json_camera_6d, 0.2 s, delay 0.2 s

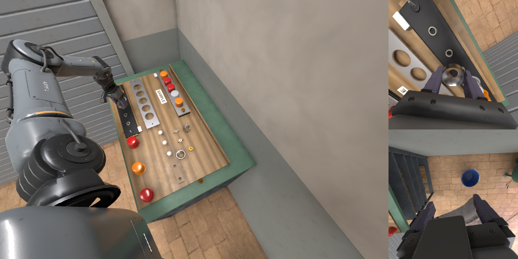R 358 473 384, 0 48 87, 57 72 -40, 94. L -456 -161 917, 0 48 87, -94 -30 17, 49. Base. Head 55 61. Camera 831, 0 -48 -87
{"right": {"position": [0.358, 0.473, 0.384], "rotation": [0.824, -0.496, 0.274, 0.566, 0.721, -0.399], "gripper": 0.094}, "left": {"position": [-0.456, -0.161, 0.917], "rotation": [-0.342, 0.823, -0.454, -0.940, -0.297, 0.170], "gripper": 0.049}, "base": [0.000, 0.000, 0.000], "head": [0.968, 1.065]}

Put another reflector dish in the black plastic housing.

{"right": {"position": [0.358, 0.473, 0.384], "rotation": [0.824, -0.496, 0.274, 0.566, 0.721, -0.399], "gripper": 0.094}, "left": {"position": [-0.477, -0.185, 0.931], "rotation": [-0.254, 0.849, -0.463, -0.967, -0.223, 0.121], "gripper": 0.045}, "base": [0.000, 0.000, 0.000], "head": [0.968, 1.065]}
